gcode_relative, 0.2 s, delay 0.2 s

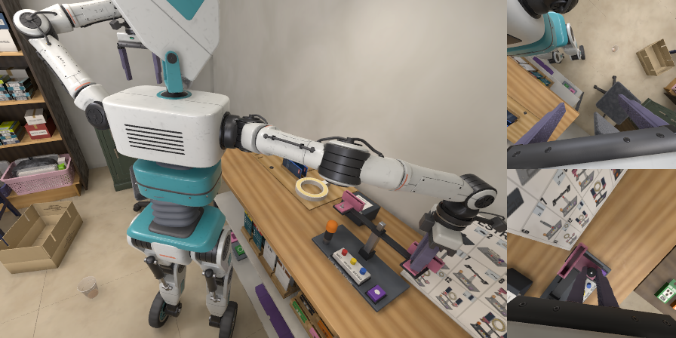R -97 -768 174, 0 0 -100, -94 35 0, 22. L 339 282 472, 0 0 -100, 0 100 0, 128. Base. Camera -566 -356 720, 82 13 -56, 19 -98 6

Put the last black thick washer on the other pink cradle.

T1 G91 G1 X0.0 Y0.1 Z-3.7 A0.0 B0.0 C0.0 S13.7
